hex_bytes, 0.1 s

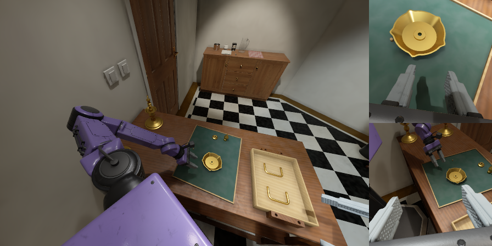R 334 364 32, -65 55 53, 58 -9 81, 94. L 58 661 324, 66 75 -3, -5 0 -100, 47. Base. Head 48 46. Camera 734, 0 72 69, 100 0 0

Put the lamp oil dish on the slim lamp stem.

8008008008008008000008807C484881583E7ED2C2800800800800800
